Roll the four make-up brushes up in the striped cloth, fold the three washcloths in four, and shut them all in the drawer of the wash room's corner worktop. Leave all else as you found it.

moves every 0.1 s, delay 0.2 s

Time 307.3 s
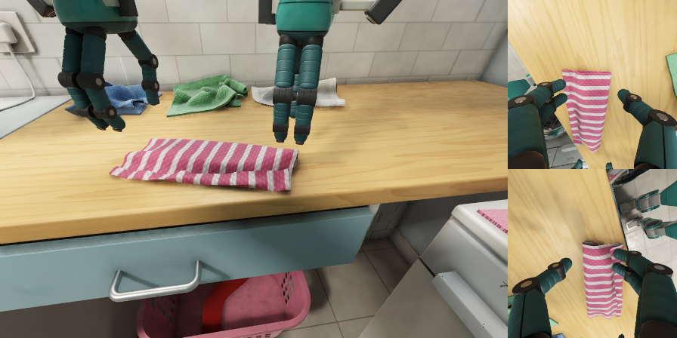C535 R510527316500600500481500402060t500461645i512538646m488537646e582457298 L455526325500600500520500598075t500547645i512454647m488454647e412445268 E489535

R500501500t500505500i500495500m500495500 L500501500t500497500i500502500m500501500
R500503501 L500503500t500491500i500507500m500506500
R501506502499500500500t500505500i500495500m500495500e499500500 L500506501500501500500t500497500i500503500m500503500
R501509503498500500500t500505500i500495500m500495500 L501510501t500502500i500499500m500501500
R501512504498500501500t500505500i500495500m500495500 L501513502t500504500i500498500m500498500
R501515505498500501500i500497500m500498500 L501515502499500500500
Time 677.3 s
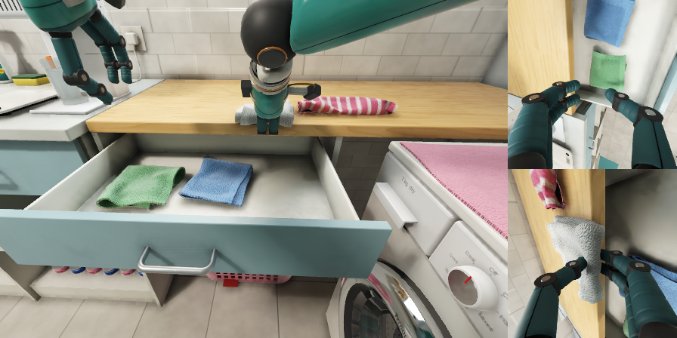C533 R512539366504569572497572431011t500486647i512514647m488513647e572474289 L448516344502593536496536407036t500527646i512474646m488474646e404428271 E500533

Ri500492499m500492499
Rt500503498i500491499m500491499
Ri500492499m500492499
Rt500505498i500491498m500491498
Rt500510497i500493497m500493497
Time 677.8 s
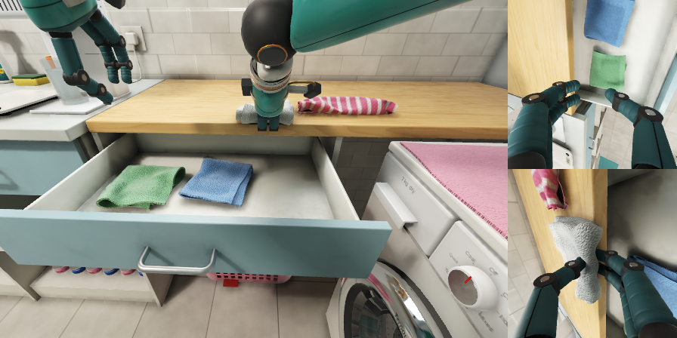C533 R512538367504569572497572431008t500483647i512508648m488508648e572473289 L448516344502593536496536407036t500527646i512474646m488474646e404428271 E500533

Rt500516494i500490495m500490495
Rt500521491i500487493m500487493
hold
Rt500519492
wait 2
R500500499
R500500498
R500500496
R500500494499500500500
R501500492
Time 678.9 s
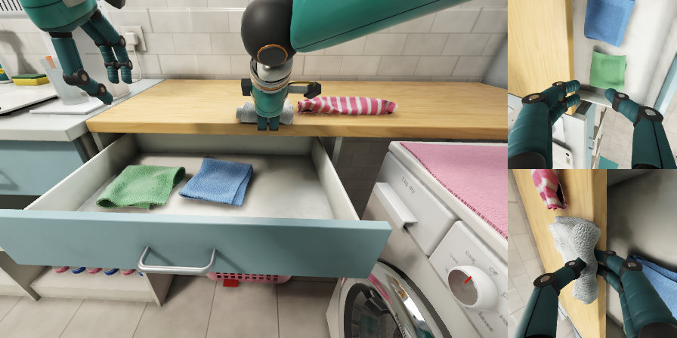C533 R512538366504569572497572431005t500484647i512506648m488506647e572473289 L448516344502593536496536407036t500527646i512474646m488474646e404428271 E500533

R501499490499500500500
R500500489498500500500
R500500489498500500500
R501501489498500500500
R502502488497500500500
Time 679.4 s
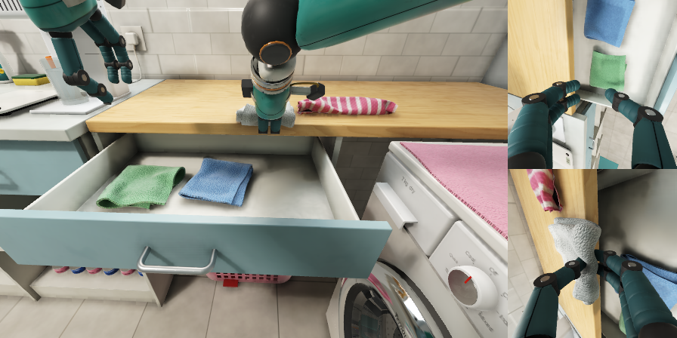C533 R512538361504571571497571429005t500484647i512506648m488506647e574473289 L448516344502593536496536407036t500527646i512474646m488474646e404428271 E500533

R503503488497500500500
R503504489498500501500
R504505490498500501500
R505505492497500500500
R507506494
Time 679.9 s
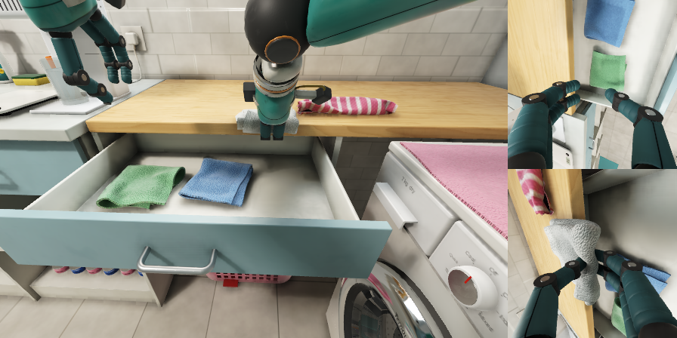C533 R513539355503574568496568427005t500484647i512506648m488506647e577472288 L447516344502593536496536407036t500527646i512474646m488474646e404428271 E500533

R508508496498500500500
R509509499
R510509500499500500500
R510509500499500500500
R510509500499500500500
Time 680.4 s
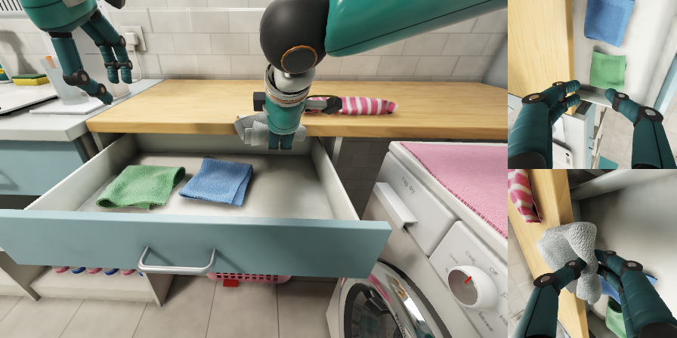C533 R517543352503576565496565424005t500484647i512506648m488506647e581473288 L448516344502593536496536407036t500527646i512474646m488474646e404428271 E500533

R510509501499500500500
R509509501499500500500
R508510501
R507511500
R506512501
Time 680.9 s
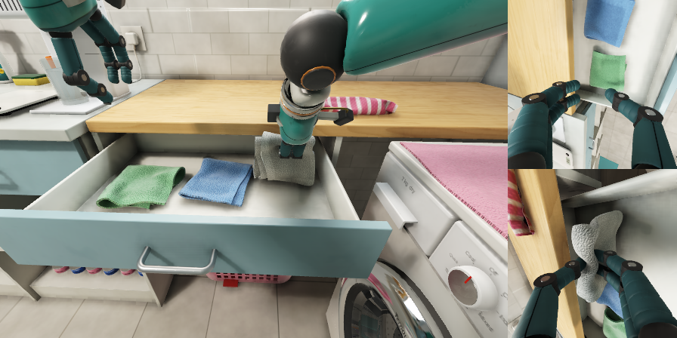C533 R522548352503577563496563423005t500484647i512506648m488506647e585476286 L448516344502593536496536407036t500527646i512474646m488474646e404428271 E500533

R506512501
R505512500
R505511501
R504511501499500500500
R502512499
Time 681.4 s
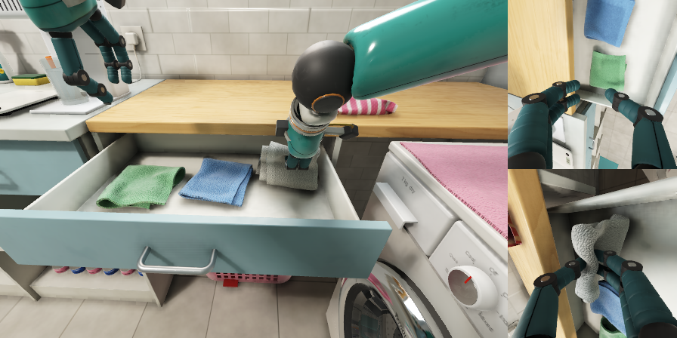C533 R526555352503577563496563423005t500484647i512506648m488506647e586479285 L448516344502593536496536407036t500527646i512474646m488474646e404428271 E500533

R501512498498500500500
R501511499498500500500
R500509498497500500500
R500509497496500500500
R500507496495500500500
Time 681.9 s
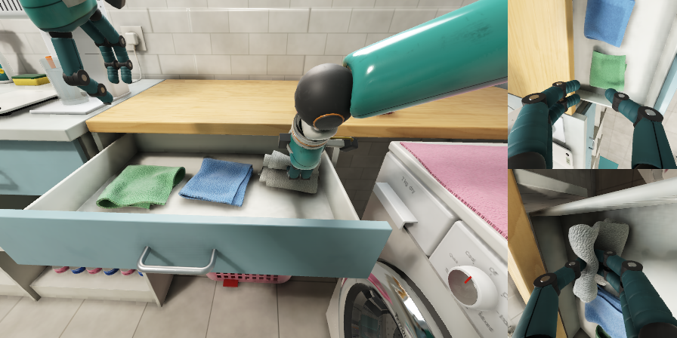C533 R527561352503579561496562421005t500485647i512507648m488507647e586482285 L447516344502593536496536407036t500527646i512474646m488474646e404428271 E500533

R500506494493500500500m500487494
R499505493492500501500
R499504493492500501500
R499504493492500500500
R499504494492500500500e495496502
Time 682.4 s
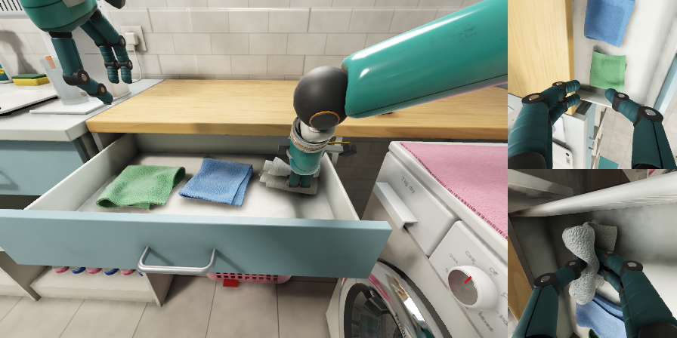C533 R527565349503585552496553415005t500485647i512507648m488507648e585483285 L447516344502593536496536407036t500527646i512474646m488474646e404428271 E500533

R499504495493500501500
R499503495495500501500
R499503496496500500500
hold
hold
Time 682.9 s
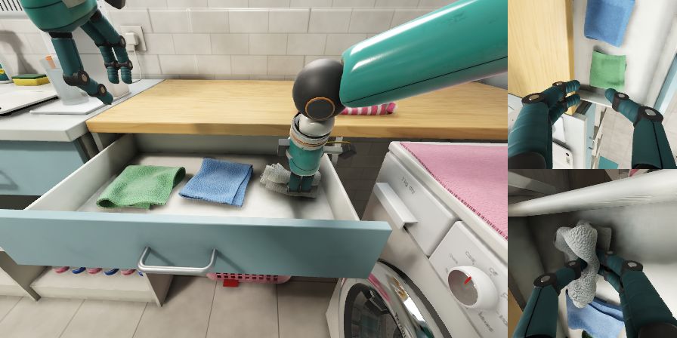C533 R527567346502591542496542409005t500485646i512507648m488507648e583482286 L447516344502593536496536407036t500527646i512474646m488474646e405428271 E500533

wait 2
R500500499
R500498499499500500500
R500494499498500500500
R500490498497500500500
R500486498496500500500
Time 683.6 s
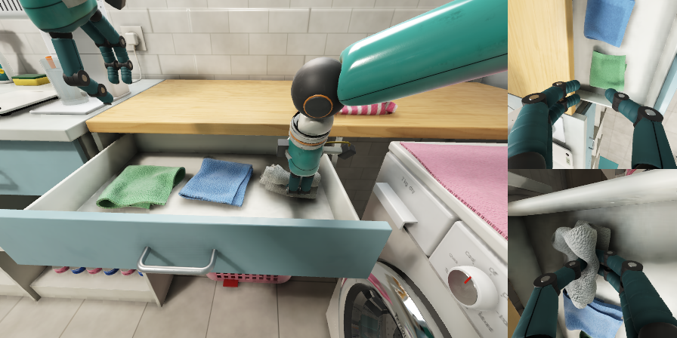C533 R526567345502592539496539408005t500485646i512507648m488507648e583482286 L448516344502593536496536407036t500527646i512474646m488474646e404428271 E500533

R499483498496500501500
R499482497496500501500
R499483496496500500500
R499481496496500500500
R499480495496500500500
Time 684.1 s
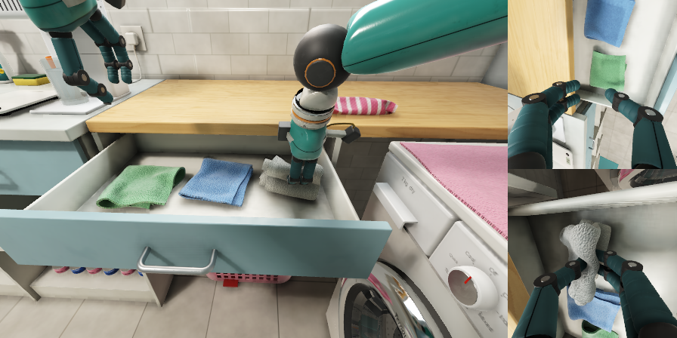C533 R526559344501594533495533406005t500485646i512507648m488507648e584477286 L448516344502593536496536407036t500527646i512474646m488474646e404428271 E500533

R499480493495500500500
R499478493495500500500
R500477493496500500500
R500478491496500500500
R499477491496500501500e503484500
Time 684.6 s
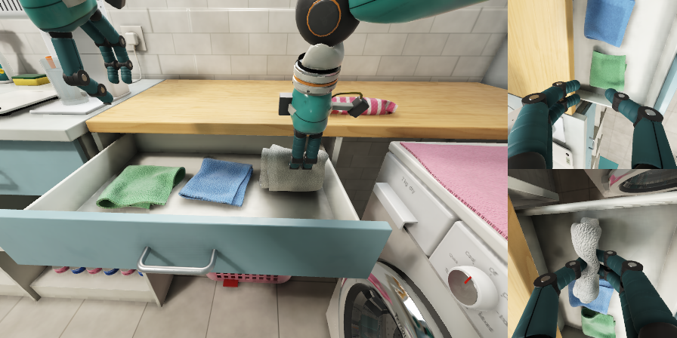C533 R526548340501597526495526403005t500485646i512507648m488507648e586471287 L447516344502593536496536407036t500527646i512474646m488474646e404428271 E500533

R499478492496500501500
R499478491496500500500
R500479490495500500500
R500480488496500500500
R500481486496500500500
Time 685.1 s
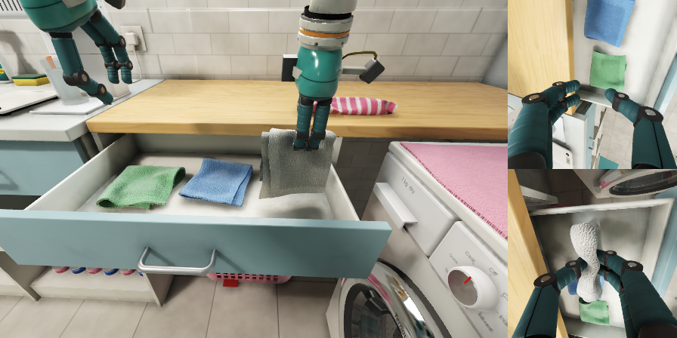C533 R526536335501598519495519402005t500486646i512507648m488507648e588463286 L447516344502593536496536407036t500527646i512474646m488474646e405428271 E500533

R500482485496500500500
R499482485496500500500
R499483484496500500500
R500483484496500500500
R500483484497500500500
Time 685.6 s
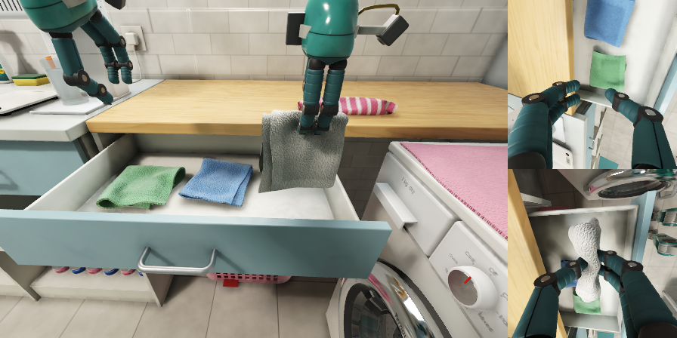C533 R525526328501599512495512401004t500486646i512507648m488507648e590458285 L448516344502593536496536407036t500527646i512474646m488474646e404428271 E500533

R500483484497500500500
R500486486497500500500
R500489489497500501500
R500492493
R500496497499500500500
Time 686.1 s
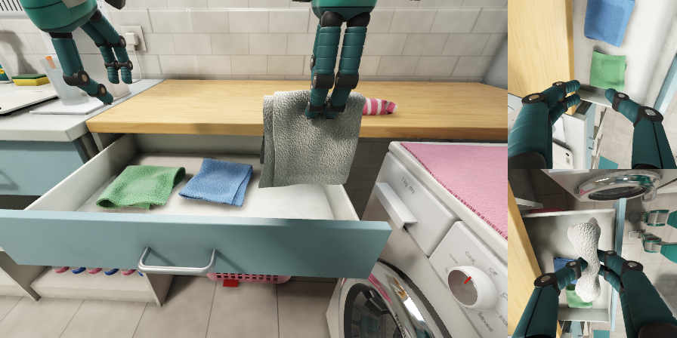C533 R525517319501600506495506400004t500486646i512507648m488507648e593453284 L448516344502593536496536407036t500527646i512474646m488474646e404428271 E500533

hold
hold
R500500500
hold
hold
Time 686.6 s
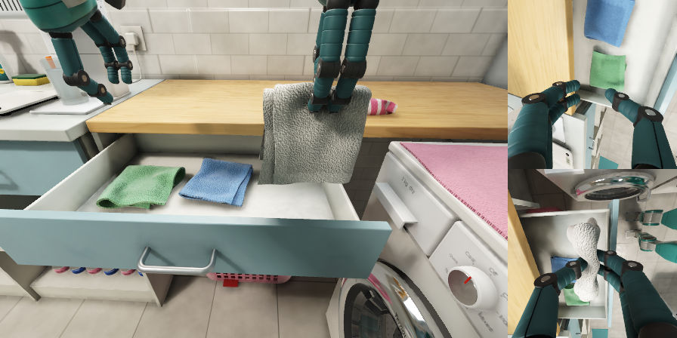C533 R525514317500600504495504400004t500486646i512507648m488507648e594452283 L447516344502593536496536407036t500527646i512474646m488474646e405428271 E500533

hold
hold
hold
hold
hold
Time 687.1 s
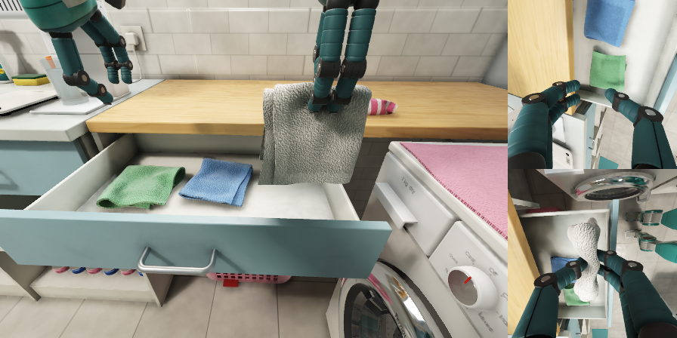C533 R525514317500600504495504400004t500486646i512507648m488507648e594452283 L448516344502593536496536407036t500527646i512474646m488474646e404428271 E500533

hold
hold
hold
hold
hold
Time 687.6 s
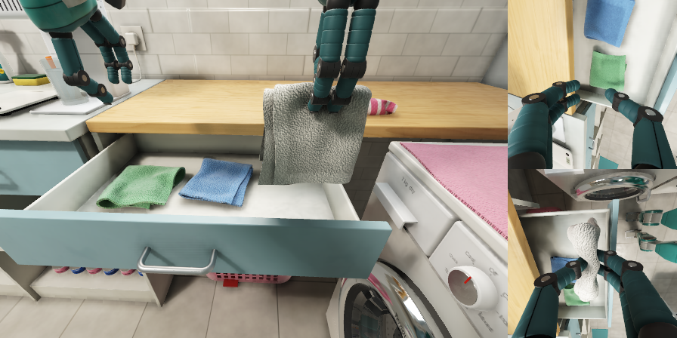C533 R525514317500600504495504400004t500486646i512507648m488507648e594452283 L448516344502593536496536407036t500527646i512474646m488474646e404428271 E500533

hold
hold
hold
R500500498e500496500
R500500495499500500500
R500499490
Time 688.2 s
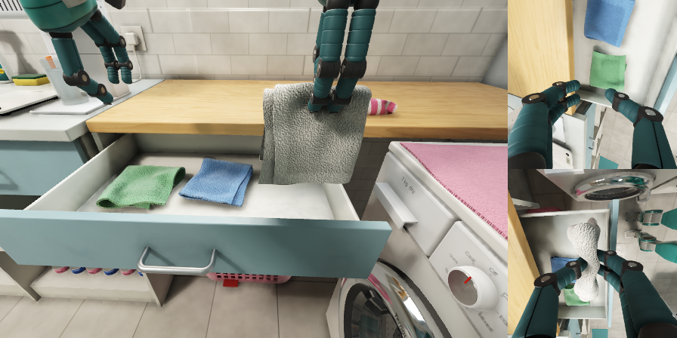C533 R525514317500600504495504400004t500486646i512507648m488507648e594452283 L448516344502593536496536407036t500527646i512474646m488474646e404428271 E500533

R500498485499500500500
R500499479
R500500475498500500500
R500499474
R500499474498500500500
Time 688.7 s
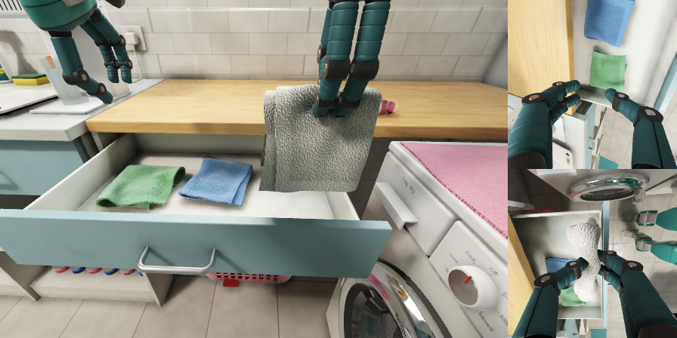C533 R525514310500600503495503400004t500486646i512507648m488507648e596450282 L448516344502593536496536407036t500527646i512474646m488474646e404428271 E500533

R500500474497500500500
R500502475e504497497
R500505478498500500500
R500508483498500500500
R500514487497500500500
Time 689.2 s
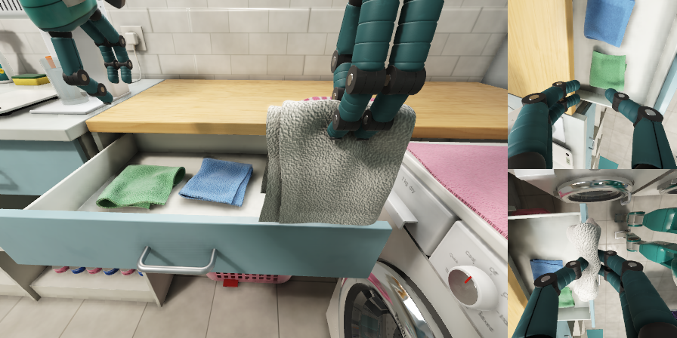C533 R526514296500600499495499400004t500486646i512508648m488507648e599449281 L447516344502593536496536407036t500527646i512474646m488474646e404428271 E500533

R500517490497500501500
R500518492497500501500
R500518493497500500500
R500517494497500500500
R500516497497500500500
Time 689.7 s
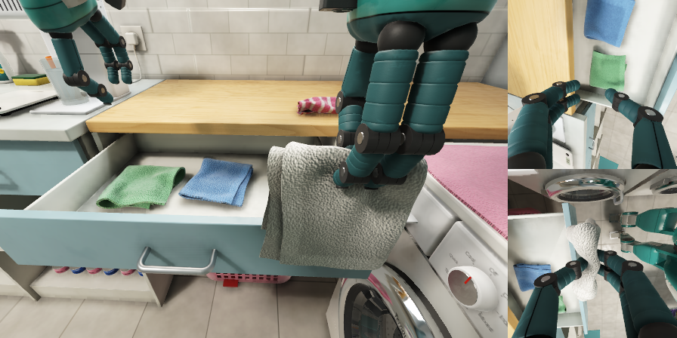C533 R526522288499600495495495400004t500486646i512508648m488507648e600454281 L448516344502593536496536407036t500527646i512474646m488474646e405428271 E500533

R500514503498500500500
R500513507498500500500
R500511512497500500500
R500509515497500500500
R501508516497500500500
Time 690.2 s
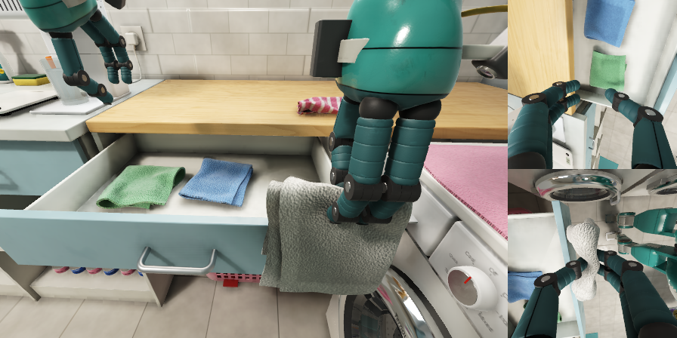C533 R525530288500600490495490401004t500486646i512508648m488508648e599460282 L448516344502593536496536407036t500527646i512474646m488474646e404428271 E500533

R500508515497500500500
R500508515497500500500
R500509516497500501500e494504503
R500509516497500501500
R500509516498500500500
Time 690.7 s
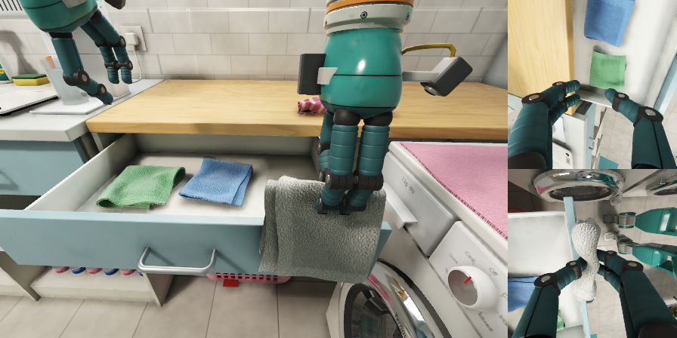C533 R525534295500599485495485401004t500486646i512508648m488508648e596464283 L447516344502593536496536407036t500527646i512474646m488474646e404428271 E500533

R501508516498500500500
R500509515497500500500
R500510513497500500500
R500510512498500500500
R500506507
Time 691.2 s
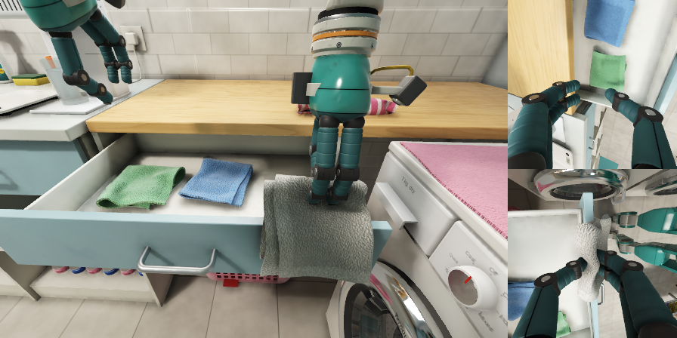C533 R526540305499598479495479402004t500486646i512508648m488508648e592467285 L448516344502593536496536407036t500527646i512474646m488474646e404428271 E500533

R500502502
hold
R500500500500500500500
hold
hold
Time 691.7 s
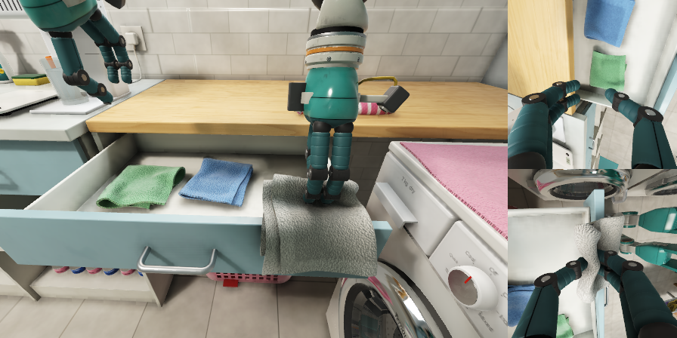C533 R526542308499597477495477403004t500486646i512508648m488508648e590469285 L448516344502593536496536407036t500527646i512474646m488474646e404428271 E500533

R500506504499500500500
R500511509498500500500
R501513510497500500500
R500512510497500500500
R500513510498500500500
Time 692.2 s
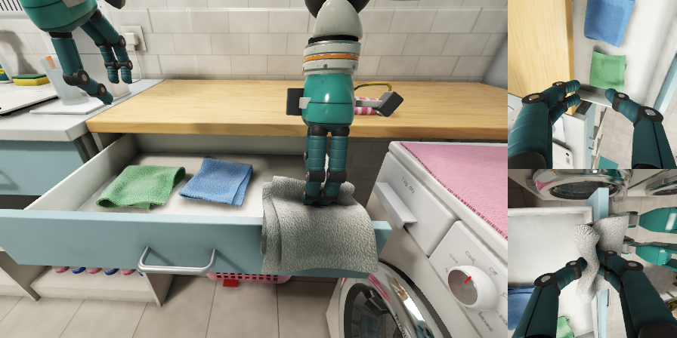C533 R526545310499597475495475403004t500486646i512508648m488508648e588471286 L448516344502593536496536407036t500527646i512474646m488474646e404428271 E500533

R500513510498500500500
R501512510498500500500
R500512508
R500512507499500500500
R500512507
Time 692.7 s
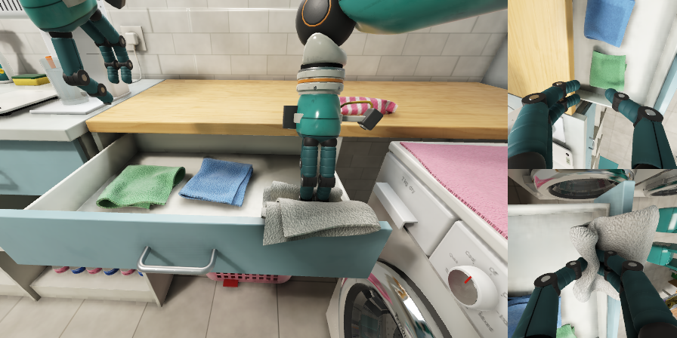C533 R526551316499596470495470405004t500486646i512508648m488508648e583476287 L448516344502593536496536407036t500527646i512474646m488474646e404428271 E500533

R500513506
R500513505
R500512505
R500511505
R501511506
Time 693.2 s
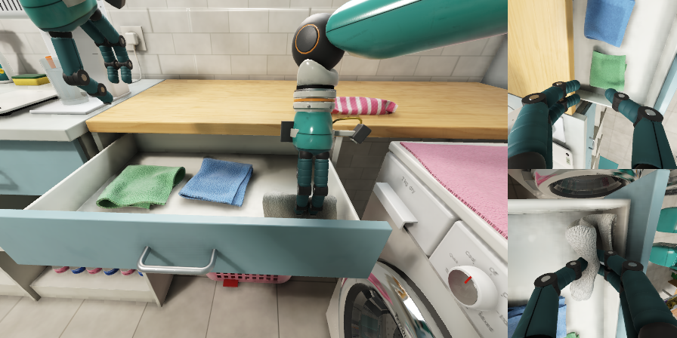C533 R526558319499595469495469405004t500486646i512508648m488508648e578481287 L448516344502593536496536407036t500527646i512474646m488474646e404428271 E500533

R500510507501500500500
R500508509502500500500
R500506510
R500505510502500500500
R500504511
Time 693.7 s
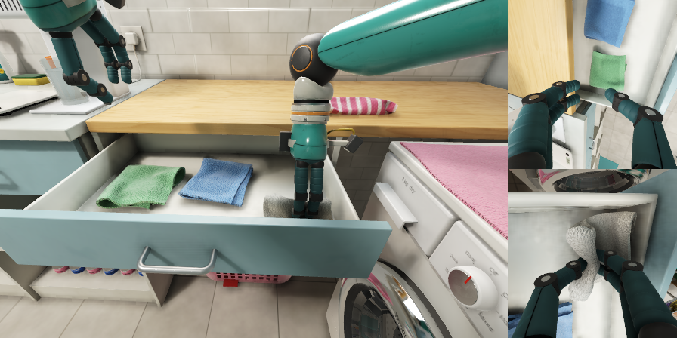C533 R526564323499596471495471404004t500486646i512508648m488508648e574484287 L447516344502593536496536407036t500527646i512474646m488474646e404428271 E500533

R500504512502500500500
R500503512503500500500
R500502513505500500500e492497501
R500502514505500500500e492496501
R500501515505500500500
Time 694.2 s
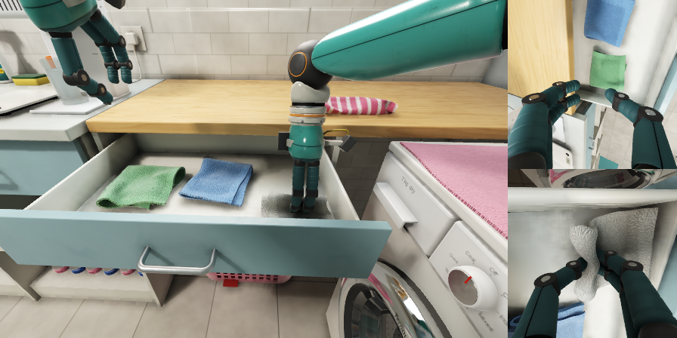C533 R526566329499597475495475403004t500486646i512508648m488508648e569486287 L447516344502593536496536407036t500527646i512474646m488474646e404428271 E500533

R500503513505500499500 L500501500499500500500
R500500514505500499500
R500500511504500500500
R500500507503500500500
R500500504
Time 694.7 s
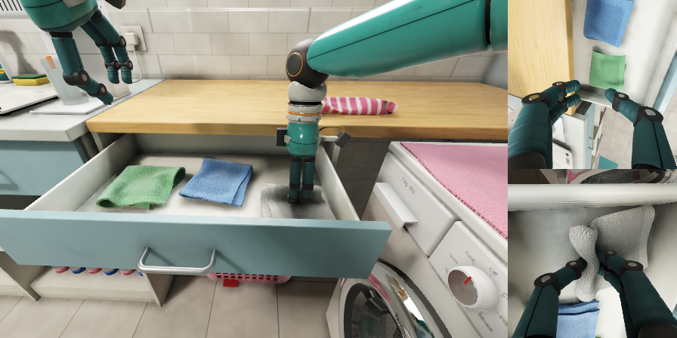C533 R526567337500599484495484401004t500486646i512508648m488507648e564485287 L448516344502593535496536407036t500527646i512474646m488474646e405428271 E500533

hold
hold
hold
R500501501501500500500
R500501503502500500500
R500500506504500500500
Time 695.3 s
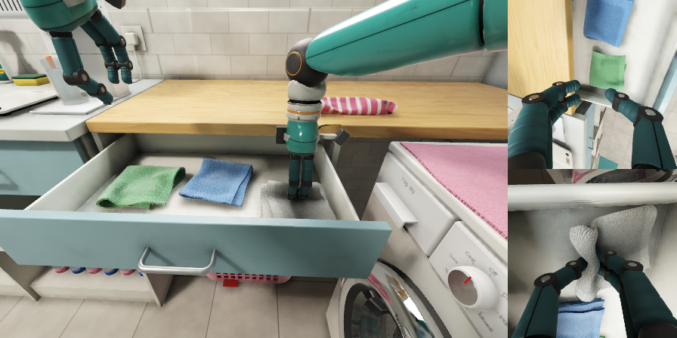C533 R526567339500599486495486401004t500486646i512507648m488507648e563485287 L448516344502593535496535407036t500527646i512474646m488474646e405428271 E500533

R500500509507500500500
R500500512509500500500
R501500513510500499500
R501500514510500499500
R500500514510500500500
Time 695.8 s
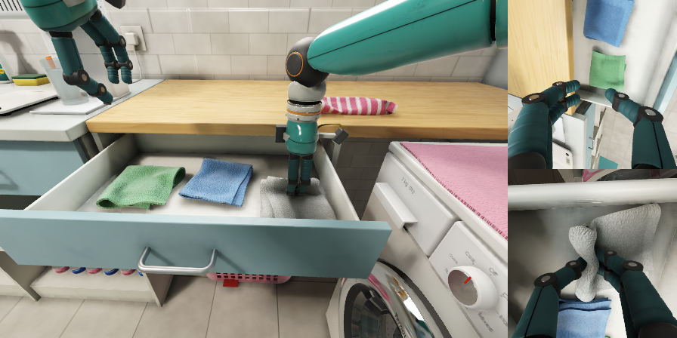C533 R526567343500600494496494400004t500486646i512507648m488507648e566484287 L448516344502593535496535407036t500527646i512474646m488474646e405428271 E500533

R501500514510500500500
R501501513509500500500
R500501512509500499500
R501501512509500499500
R501500512509500500500
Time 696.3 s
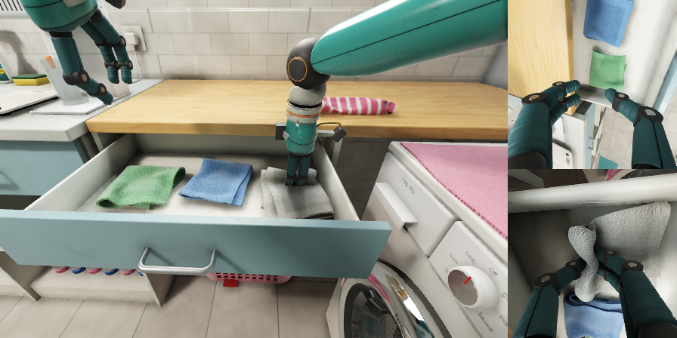C533 R526567351500599514496514401004t500485647i512507648m488507647e569483288 L448516344502593535496536407036t500527646i512474646m488474646e405428271 E500533

R501501512509501500500
R501501511508500500500
R501500509507500499500
R501500506505500499500
R499500503
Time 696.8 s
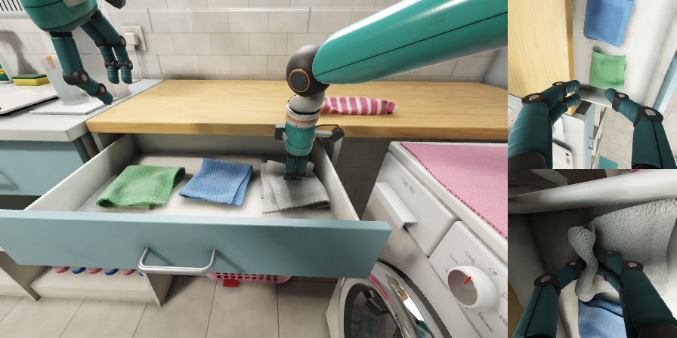C533 R526567358501595530495530405004t500485647i512507647m488507647e570483287 L448516344502593535496535407036t500527646i512474646m488474646e405428271 E500533

R500501501501500500500
hold
hold
hold
R500499501504500500500t500515493i500490495m500490495e503495501
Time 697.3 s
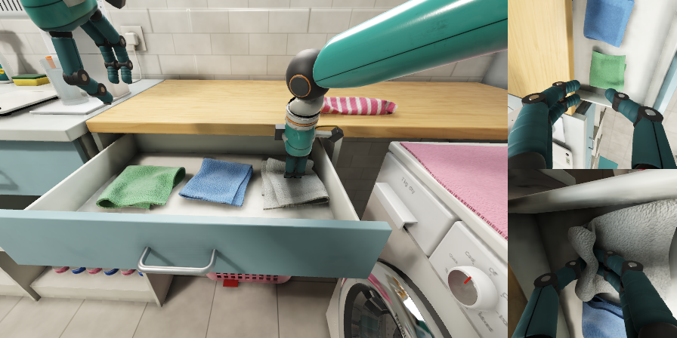C533 R527567360502594534496535406004t500485647i512506647m488507647e571483287 L448516344502593535496536407036t500527646i512474646m488474646e405428271 E500533

R500499501507500500500t500505496i500501498m500500498e507493501
R500498501509500500500t500494498i500513499m500513499
R500498502511500499500t500491499i500516500m500516500
R500496502512500499500t500490500i500516500m500516500 L500500500
R500496502512500500500t500492500m500513500
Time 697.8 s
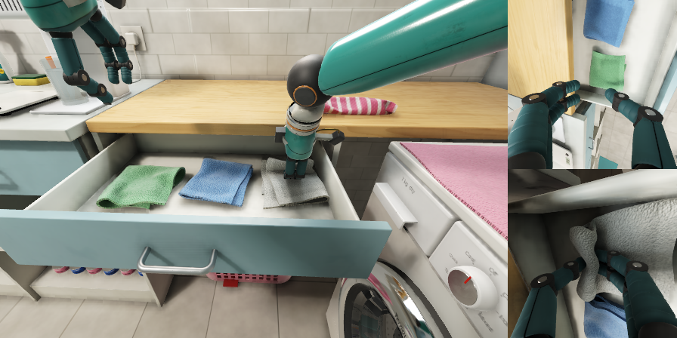C533 R527566360502590544496544411014t500482645i512513646m488513646e573481288 L448516344502594535496535407036t500527646i512474646m488474646e405428271 E500533

R500496502512500500500t500494500i500507500m500509500
R500498501511500499500t500498500i500505500m500506500
R501497502510500499500t500501500i500503500
R501496502509500499500t500503500i500501500m500501500
R500497502507500500500i500499500m500499500
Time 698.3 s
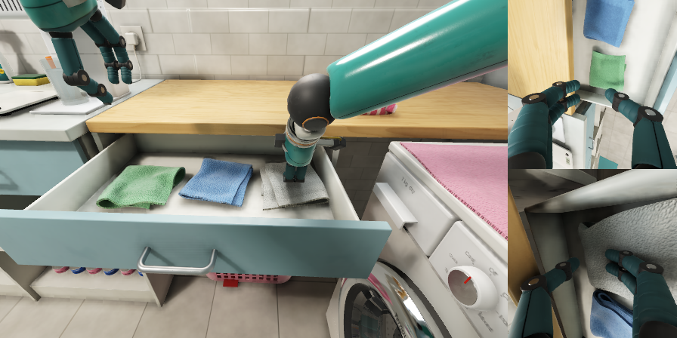C533 R527564361503578563496563422038t500473645i512527646m488528646e577480287 L447516344502593535496535407036t500527646i512474646m488474646e405428271 E500533

R500498501505500500500i500497500m500497500
Ri500496500m500496500
R500500501501500500500m500496500
hold
R499500500
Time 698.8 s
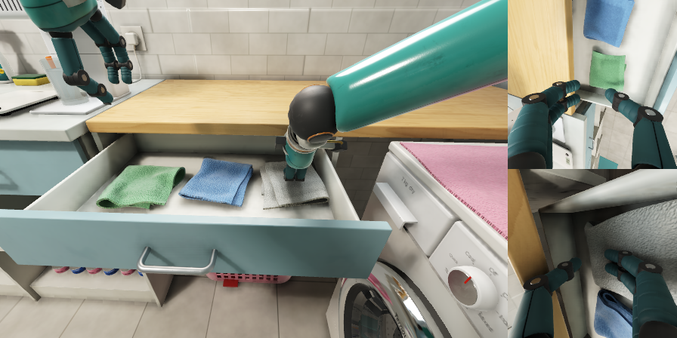C533 R527563362503571570497570429033t500475645i512525646m488526646e579482287 L448516344502593535496535407036t500527646i512474646m488474646e405428271 E500533

hold
hold
R500499499499500500500
R500498497498500500500
R500495493495500500500
R500493489492500500500
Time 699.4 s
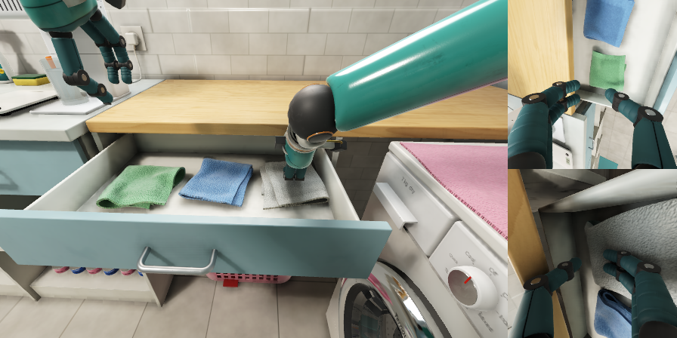C533 R527563362503572570497570428031t500475645i512524646m488524646e579482287 L448516344502593535496536407036t500527646i512474646m488474646e405428271 E500533

R500492487491500501500
R501493485490500501500
R501495482487500500500
R501496479485500500500
R500498477485500501500
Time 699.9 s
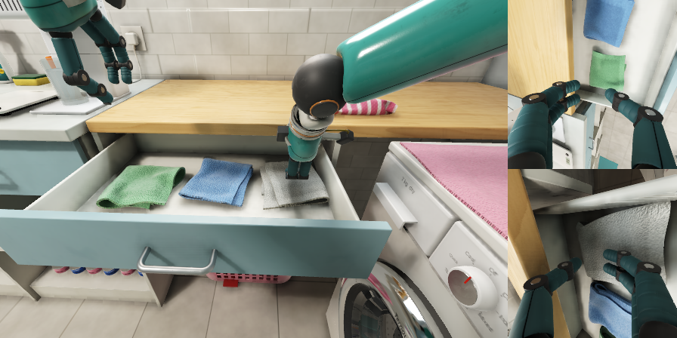C533 R527559355503582557496557418031t500475645i512524646m488524646e581476287 L448516344502593535496535407036t500527646i512474646m488474646e405428271 E500533

R501500476484500501500
R501500477483500501500e502492501
R501499476483500501500e501493501
R501500476484500501500
R501501478485500501500
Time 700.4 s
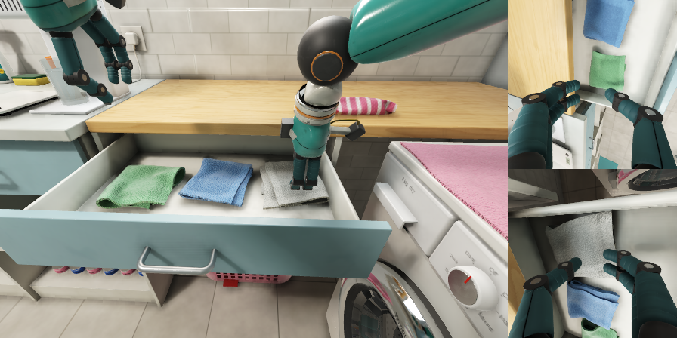C533 R527559341501595530495530405031t500475645i512524646m488524646e584471287 L448516344502594535496535407036t500527646i512474646m488474646e404428271 E500533

R501504480487500500500
R500506482489500500500
R500507484490500501500
R500508486491500501500
R500508488493500500500
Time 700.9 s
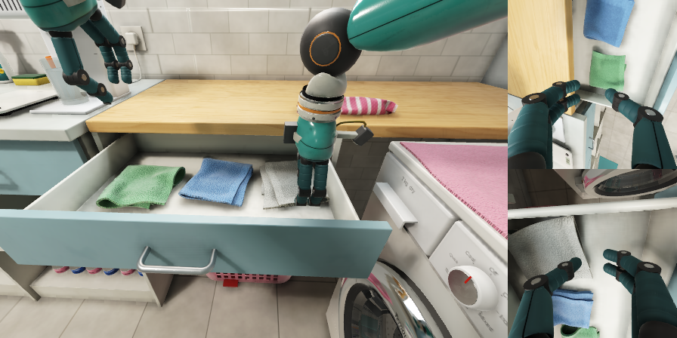C533 R528560329500600506495506400031t500475645i512524646m488524646e584471287 L447516344502593535496535407036t500527646i512474646m488474646e404428271 E500533

R500508490494500500500
R500509494
R500510498499500500500
R500510499
R500510500
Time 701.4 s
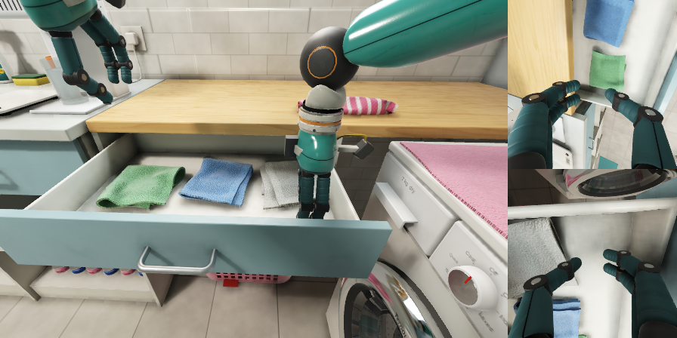C533 R528565324500600496495496400031t500475645i512524646m488524646e584475287 L448516344502593535496536407036t500527646i512474646m488474646e405428271 E500533

R500509500
R500508500
R500505500
R500503500
hold
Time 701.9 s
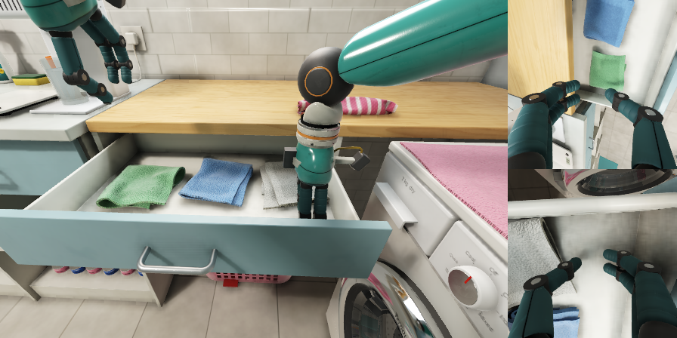C533 R528570324500600496495496400031t500475645i512524646m488524646e583479286 L448516344502593535496536407036t500527646i512474646m488474646e405428271 E500533

R500501501
R501500503
R501500505
R500500506
R500500506
